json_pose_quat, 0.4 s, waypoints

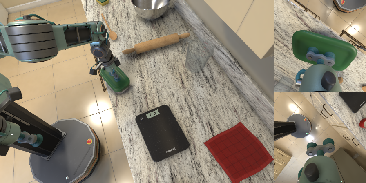R 449 24 314, 5 12 -99, 97 23 8, 40. L 426 433 63, 16 0 -99, -88 45 -14, 0. Camera 793 59 748, -28 43 -86, 89 44 -8
{"right": {"position": [0.449, 0.024, 0.314], "rotation": [0.015, -0.617, -0.784, -0.062], "gripper": 0.040}, "left": {"position": [0.426, 0.433, 0.063], "rotation": [0.066, -0.522, 0.850, -0.043], "gripper": 0.000}}

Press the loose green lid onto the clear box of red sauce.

{"left": {"position": [0.427, 0.433, 0.051], "rotation": [0.069, -0.521, 0.849, -0.045]}}
